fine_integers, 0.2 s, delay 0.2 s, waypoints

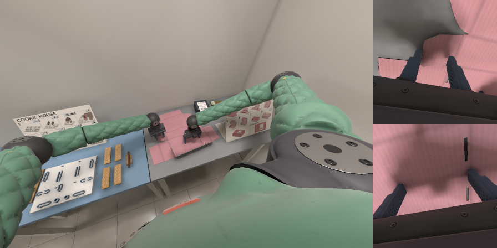R 559 -333 15, 0 0 -100, -7 -100 0, 109. L 680 -122 39, -1 -7 -100, -8 -99 7, 44. Base. Head -29 50. Camera 126 -40 829, 56 -31 -77, -49 -87 0
55913,-33259,1473,31386,-1054,61,10948,67977,-12186,3878,30667,-1274,-68,4416,0,0,0,-5070,8743

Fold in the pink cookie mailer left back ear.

55646,-33325,-327,31399,-931,5,11000,67996,-11739,1478,30583,-1301,6,4386,4,-1,0,-5068,8740
